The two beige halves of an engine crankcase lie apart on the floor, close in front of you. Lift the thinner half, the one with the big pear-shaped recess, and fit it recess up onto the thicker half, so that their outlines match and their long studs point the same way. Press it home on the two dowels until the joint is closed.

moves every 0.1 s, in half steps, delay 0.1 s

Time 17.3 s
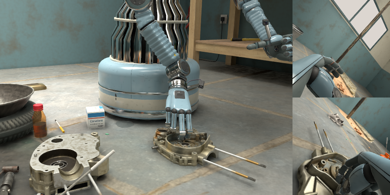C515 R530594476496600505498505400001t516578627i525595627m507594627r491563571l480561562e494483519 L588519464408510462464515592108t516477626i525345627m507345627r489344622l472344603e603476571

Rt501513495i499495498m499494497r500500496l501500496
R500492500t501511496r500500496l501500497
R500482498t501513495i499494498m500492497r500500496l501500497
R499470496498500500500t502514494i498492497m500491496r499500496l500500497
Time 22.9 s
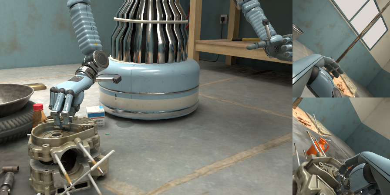C515 R445571440489597480469477408000t516580626i526595627m507595627r491565558l479562556e444469512 L588519464408510462464515592108t516477626i525345627m507345627r489344622l472344603e603476571

Ri497491496l502500504
hold
hold
R500496500500502498500
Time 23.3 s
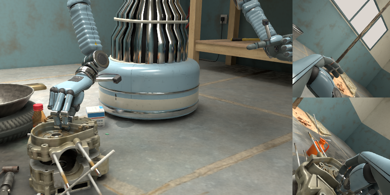C515 R445571440489597480469477408000t516581626i525595627m507595627r491565558l479562560e444469512 L588519464408510462464515592108t516477626i525345627m507345627r489344622l472344603e603476571

R502500500501504498500
R502504500501504498500
R501504498501502498500
R501504498501502498500
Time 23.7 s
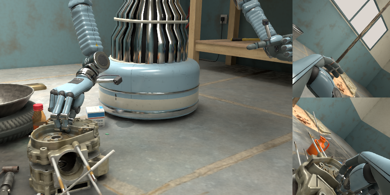C515 R445573440490598481467479408000t516581626i525595627m507594627r491565558l480562560e446470512 L588519464408510462464515592108t516477626i525345627m507345627r489344622l472344603e603476571

R500500500502502500500
R498498500
R500498500
R502498501
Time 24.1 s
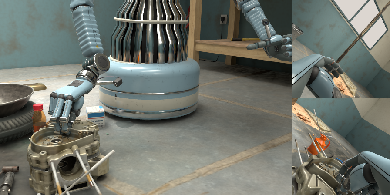C515 R445575440490598483466481408000t516581626i525595627m507594627r491565558l480562560e447471511 L588519464408510462464515592108t516477626i525345627m507345627r489344622l472344603e603476571

R502498501
R500498502
hold
R500496500
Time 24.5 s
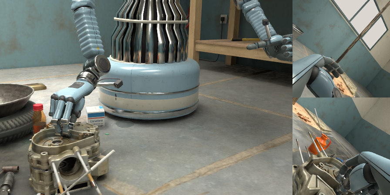C515 R446576440490598483466480408000t516581626i525595627m507595627r491565558l480562560e449472511 L588519464408510462464515592108t516477626i525345627m507345627r489344622l472344603e603476571

hold
hold
hold
hold
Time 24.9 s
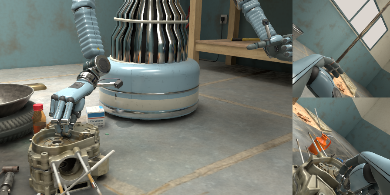C515 R446576440490598483466480408000t516581626i525595627m507595627r491565558l480562560e449472510 L588519464408510462464515592108t516477626i525345627m507345627r489344622l472344603e603476571

hold
R499494502500498500500
R500494500
hold
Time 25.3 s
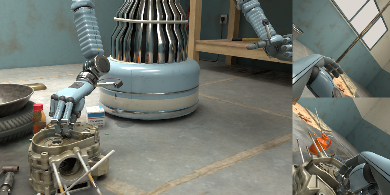C515 R445576440490598483467481408000t516581626i525595627m507595627r491565558l480562560e449472510 L588519464408510462464515592108t516477626i525345627m507345627r489344622l472344603e603476571

R501494498498498499500
hold
R500494500
R500496500500500500500
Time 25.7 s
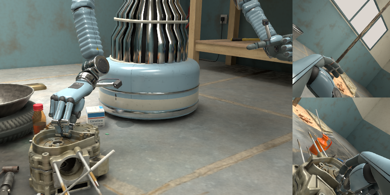C515 R446577440491598482468480407000t516581626i525595627m507595627r491565558l480562560e449472510 L588519464408510462464515592108t516477626i525345627m507345627r489344622l472344603e603476571

hold
hold
hold
hold
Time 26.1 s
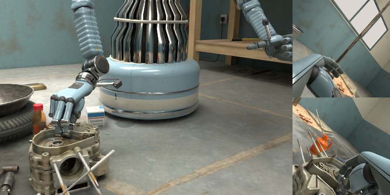C515 R446577440491598483468481407000t516581626i525595627m507595627r491565558l480562560e449472510 L588519464408510462464515592108t516477626i525345627m507345627r489344622l472344603e603476571

hold
R500500500
R500506500500500500500
R500510502
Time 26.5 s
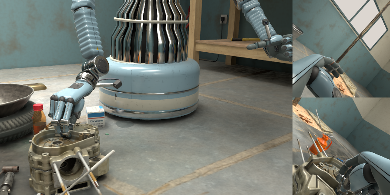C515 R446577440491598482468480407000t516581626i525595627m507595627r491565558l480562560e450472510 L588519464408510462464515592108t516477626i525345627m507345627r489344622l472344603e603476571

R500514502l500498503
R501520506
R504528509
R507532513l502499502
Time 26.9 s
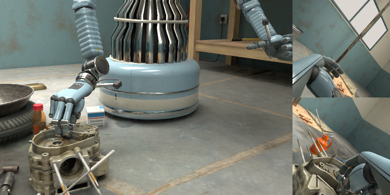C515 R446577440491598482468480407000t516581626i525596627m507595627r491565558l479560563e451472510 L588519465408510462464515592108t516477626i525345627m507345627r489344622l472344603e603476571

R507532513l502499502
R508530515l502499502
R508530515
R510530514
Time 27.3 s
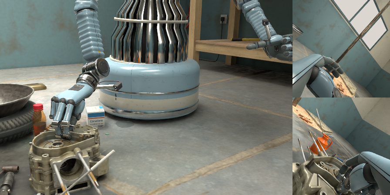C515 R446578441491598482468480408000t516583625i525597627m507597627r491565558l480558565e453473510 L588519465408510462464515592108t516477626i525345627m507345627r489344622l472344603e603476571

hold
hold
R502508508502500500500
R499490502500500500500
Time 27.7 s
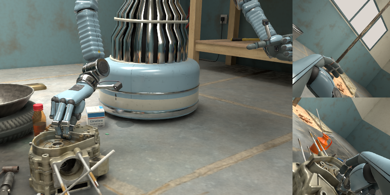C515 R446578441491598482467480408000t516584625i525598627m507597627r491565558l480558565e453473510 L588519465408510462464515592108t516477626i525345627m507345627r489344622l472344603e603476571

R498484500l501500501
R500482500
R500482500
hold
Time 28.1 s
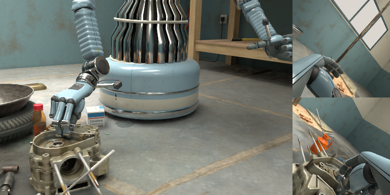C515 R446578441491598483468481407000t516581626i525596627m507595627r491565558l480558566e450472511 L588519464408510462464515592108t516477626i525345627m507345627r489344622l472344603e603477571

hold
hold
R498486500
hold
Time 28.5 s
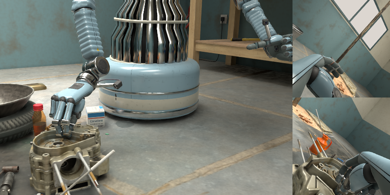C515 R446577441491598482468480408000t516580626i525595627m507594627r491565558l480558566e450472511 L588519464408510462464515592108t516477626i525345627m507345627r489344622l472344603e603476571

R498494499t501511495i499493497m499493496
Rt500504499i500498499m500497499l501500500
Rt500500499i500502500m500502500l500501500
Rt500500499i500504500m500504500r501500500l499500500
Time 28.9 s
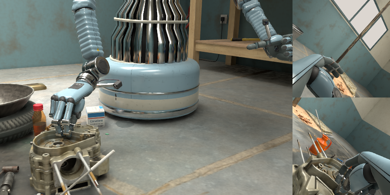C515 R446577440491598481468479408000t516578627i525594627m507594627r491565558l480558566e450472511 L588519464408510462464515592108t516477626i525345627m507345627r489344622l472344603e603476571

Rt500497498i500506500m500506500
Rt501498498i500507500m500508500r501497504l500501499
Rt500497499r500499504l500501499
R501500506t500496501r500499509l500501499
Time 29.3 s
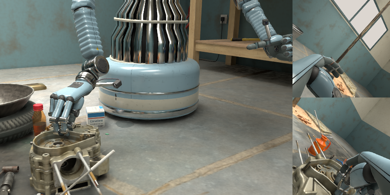C515 R445576440491598481467479408012t516574625i525602627m507601627r492563560l479559565e449472511 L588519464408510462464515592108t516477626i525345627m507345627r489344622l472344603e603476571

R501496504t500500502l500501499
R500488502t500501501r499500505l501501499
R502482501t500502500r499500503l501501499
R500468502t500500499r499500503
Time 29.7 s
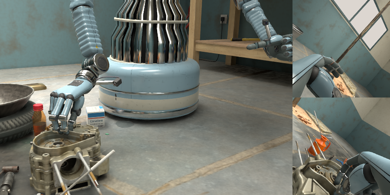C515 R445574440491598481468479408012t516575627i525603627m507603627r491563568l478560564e447471512 L588519464408510462464515592108t516477626i525345627m507345627r489344622l472344603e603476571

R500454500496500501500
R500440502488500503500r500500502e460472512
R501432504479500507500l501500499
R501438506472500511500
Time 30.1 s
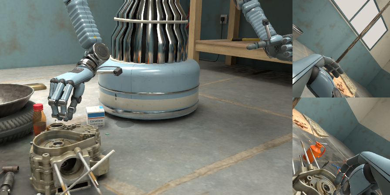C515 R445563441489596476468474409012t516575626i525603627m507603627r491563571l479560563e439465514 L588519464408510462464515592108t516477626i525345627m507345627r489344622l472344603e603476571

R502448508466500513500
R504456507464500513500
R502462508464500513500
R504468507464498513500
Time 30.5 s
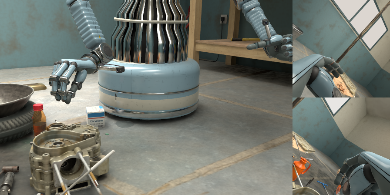C515 R445551441480586453471449419012t516575626i525603627m507603627r491563571l479560563e439466519 L588519464408510462464515592108t516477626i525345627m507345627r489344622l472344603e603476571

R504470507466498513500
R503474505466500513500
R503476505466500511500
R505480505469500510500
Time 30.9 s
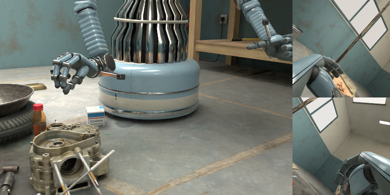C515 R445544441473569433478428435012t516575626i525603627m507603627r491563571l479560563e447472519 L588519464408510462464515592108t516477626i525345627m507345627r489344622l472344603e603476571

R503484503475500508500
R503488503483500506500
R502492501489500505500
hold
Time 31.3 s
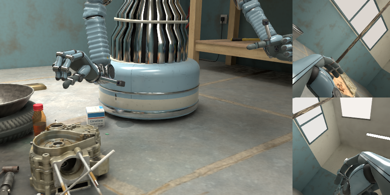C515 R446540442470555422482417448012t516575626i525603627m507603627r491563571l479560563e459477516 L588519464408510462464515592108t516477626i525345627m507345627r489344622l472344603e603476571

R500500500498502500500
hold
hold
hold
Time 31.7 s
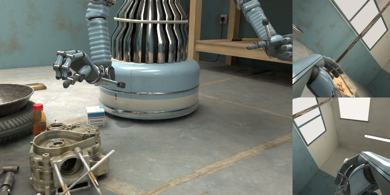C515 R446540442469553421483415449012t516575626i525603627m507603627r491563571l479560563e462478515 L588519464408510462464515592108t516477626i525345627m507345627r489344622l472344603e603476571

hold
hold
hold
hold
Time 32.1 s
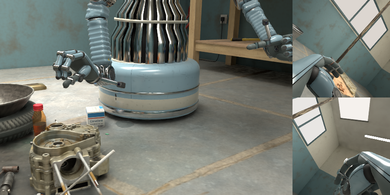C515 R446540442469553421483416449012t516575626i525603627m507603627r491563571l479560563e462478515 L588519464408510462464515592108t516477626i525345627m507345627r489344622l472344603e603476571

hold
hold
hold
hold
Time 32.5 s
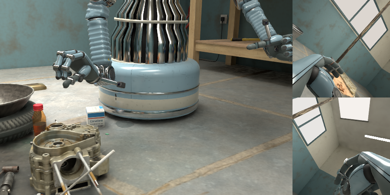C515 R446540442469553422483416449012t516575626i525603627m507603627r491563571l479560563e462478515 L588519464408510462464515592108t516477626i525345627m507345627r489344622l472344603e603476571

hold
hold
hold
hold
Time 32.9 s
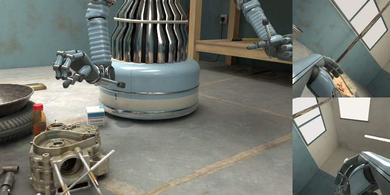C515 R446540442469553422483416449012t516575626i525603627m507603627r491563571l479560563e462478515 L588519464408510462464515592108t516477626i525345627m507345627r489344622l472344603e603476571

done
